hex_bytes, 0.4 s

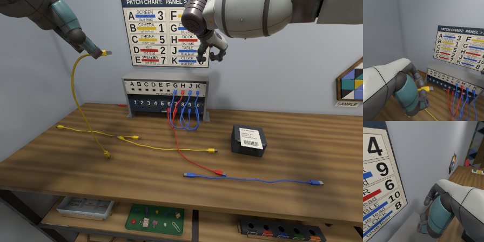R 126 152 728, -14 84 52, 97 0 26, 14, tips 24 34 133, 26 83 135, 9 54 93. L -210 70 399, 43 83 36, 61 3 -79, 2, tips 25 -41 133, 27 -71 136, 8 -56 79. Base. Head -5 34. Camera 459, 0 56 83, 100 0 0

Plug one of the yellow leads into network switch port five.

800800800800800800E168008008008008008008008008008847B79FF9D87D84FEFFF800800800800800800800800800800800800800800
